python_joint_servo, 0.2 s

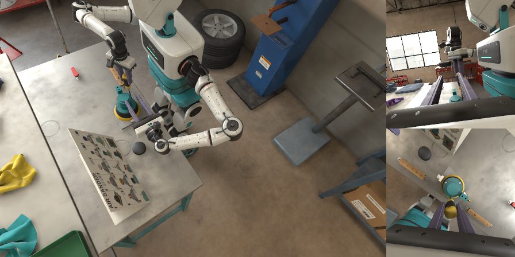R joints 105 13 -78 111 -70 99 -107, 308 0 240, 0 0 -100, 47 -88 0, 33. L joints 105 86 -118 113 5 65 -106, 354 177 307, -1 -100 6, -100 1 0, 48. Torso joints 395. Base. Camera 536 782 1203, -33 -34 -88, -82 57 8
right.servo_j([1.837, 0.233, -1.355, 1.936, -1.229, 1.729, -1.871])
right.gripper.move(0.033)
left.servo_j([1.825, 1.507, -2.062, 1.973, 0.095, 1.142, -1.847])
left.gripper.move(0.048)
torso.move(0.395)
base.move(0.000, 0.000, 0.000)

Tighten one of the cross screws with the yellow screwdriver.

right.servo_j([1.827, 0.235, -1.346, 1.936, -1.235, 1.737, -1.940])
right.gripper.move(0.000)
